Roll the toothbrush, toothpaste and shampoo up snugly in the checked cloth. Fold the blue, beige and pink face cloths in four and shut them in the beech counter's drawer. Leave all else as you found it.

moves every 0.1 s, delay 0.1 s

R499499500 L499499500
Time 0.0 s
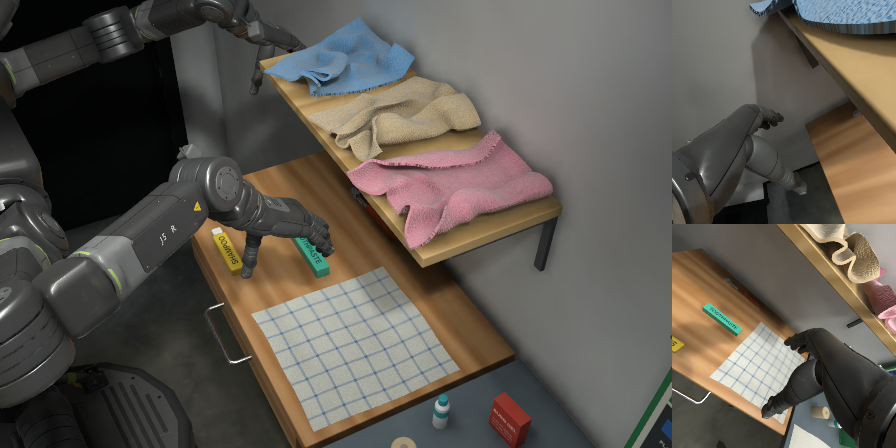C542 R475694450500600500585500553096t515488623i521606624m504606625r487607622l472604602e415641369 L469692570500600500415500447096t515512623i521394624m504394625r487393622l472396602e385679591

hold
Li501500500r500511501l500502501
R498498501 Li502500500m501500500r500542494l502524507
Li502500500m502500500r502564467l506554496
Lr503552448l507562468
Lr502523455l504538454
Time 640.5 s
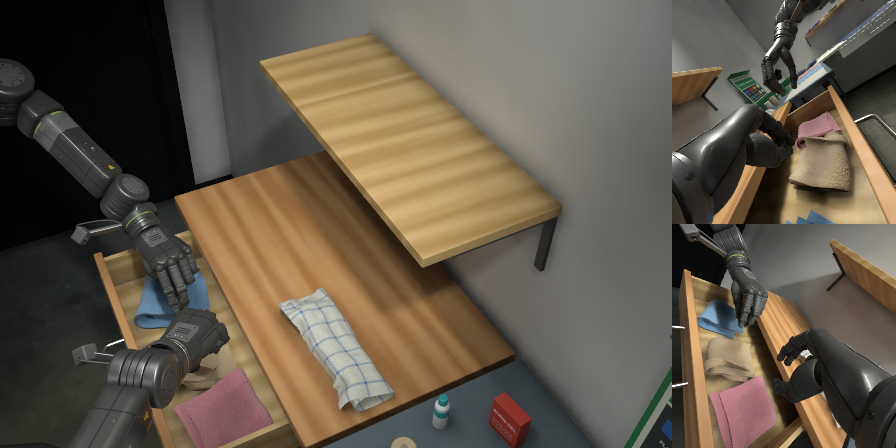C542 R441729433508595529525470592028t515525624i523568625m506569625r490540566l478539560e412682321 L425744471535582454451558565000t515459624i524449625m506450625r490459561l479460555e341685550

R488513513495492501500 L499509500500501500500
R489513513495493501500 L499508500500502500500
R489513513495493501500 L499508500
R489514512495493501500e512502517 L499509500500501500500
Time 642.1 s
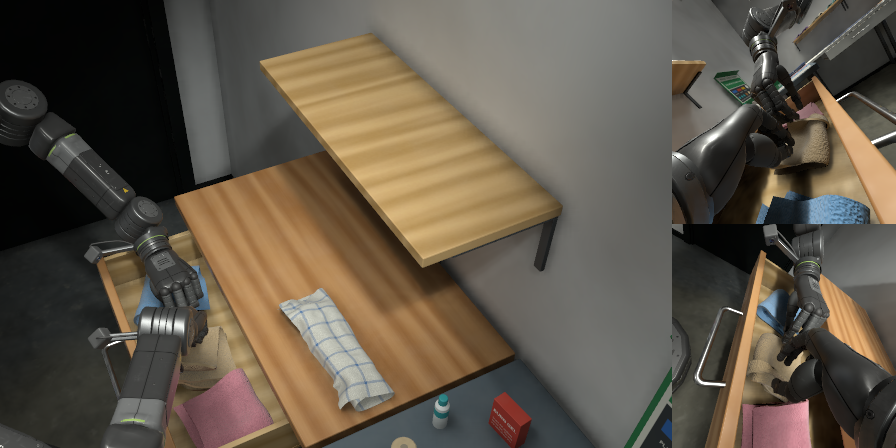C542 R427755450500600500490500599028t515525624i523568625m506569625r490540566l478539560e429691350 L425759471531582451456558569000t515459624i524449625m506450625r490459561l479460555e345694546

R499500500 L499499500
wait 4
R499498499
hold
hold
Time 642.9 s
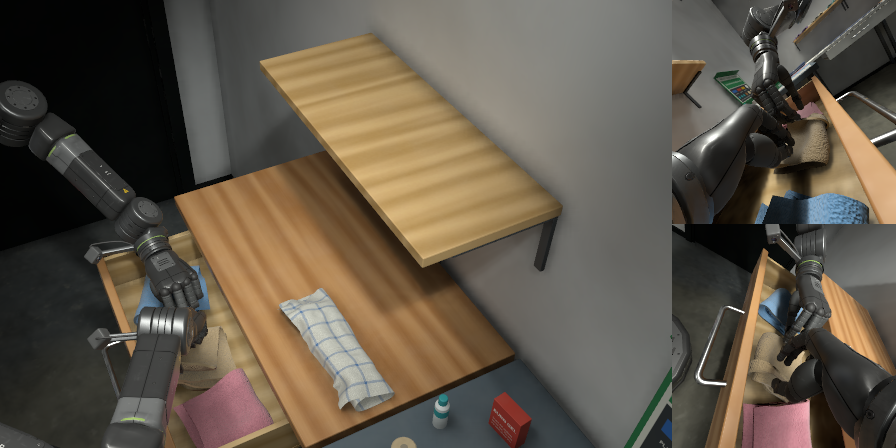C542 R427755450500600500490500599028t515525624i523568625m506569625r490540566l478539560e429691351 L425760471531582451456558569000t515459624i524449625m506450625r490459561l479460555e345695546

hold
R499500500 L499500500
R499501500 L499502500
R499503500 L499504500
R499505500 L499504499
R499505500e501500503 L499505499
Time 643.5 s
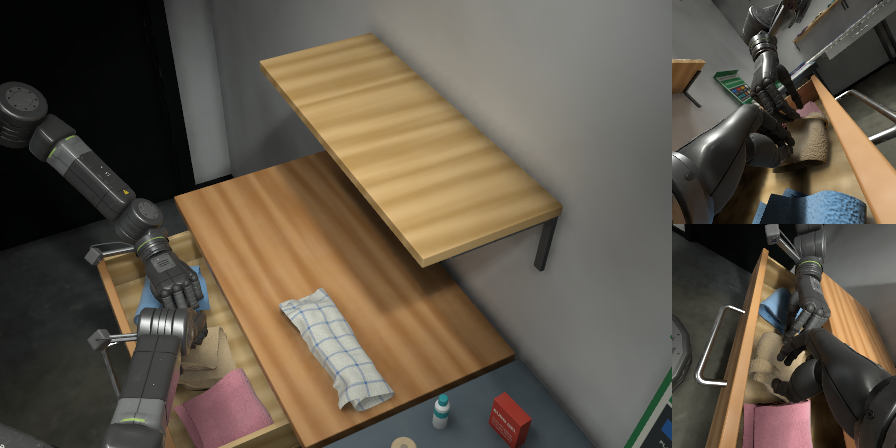C542 R427756450500600500490500599028t515525624i523568625m506569625r490540566l478539560e429691351 L425761471531582451456558569000t515459624i524449625m506450625r490459561l479460555e345695546

R499505500500499501500 L499505500
R499505501 L499506500
R498506501 L499506500t501491497i499508498m499505498
R498505500 L499505499t502484494i498511496m499508496r500499498l500500499
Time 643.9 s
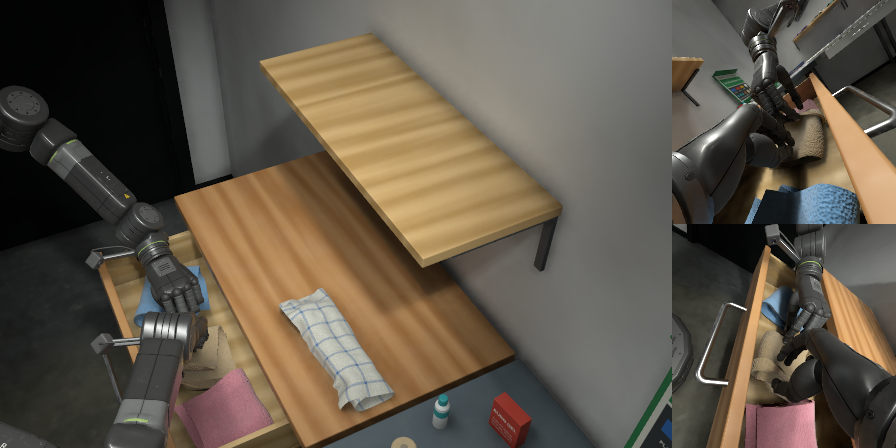C542 R427759450499600500489500599028t515525624i523568625m506569625r490540566l478539560e429692351 L425764471531582451456558569000t515459624i524449625m506450625r490459561l479460555e345697545

R499505500 L499504499t502483493i497510496l500500498
R499504500 L499504500r500499497
R499502500 L500503500m499507496l500499498
Li497509496r499499498l500499498
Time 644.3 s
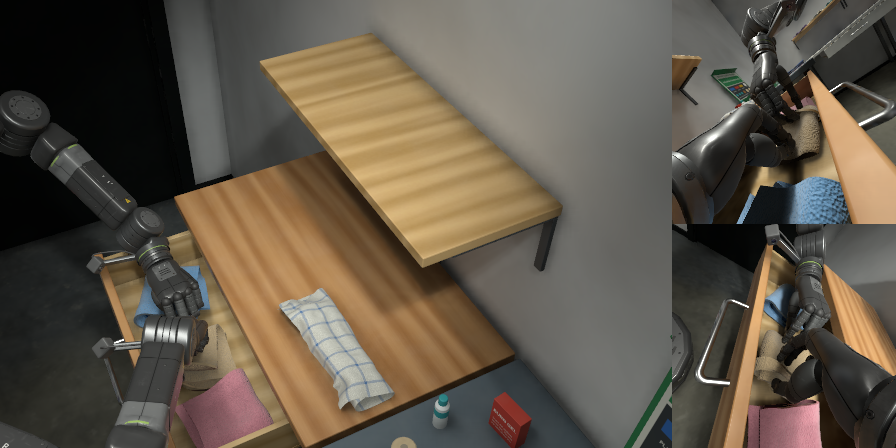C542 R427761450499600500489500599028t515525624i523568625m506569625r490540566l479539560e429693352 L424766471531582451456558569000t515457624i524452625m506451625r490458559l479460553e345699544

Lr499499498
R499499500 L499499500
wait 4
Rt500502500i500498500m500498500
Rt500505500i500496500m500496500
Ri500496500m500496500
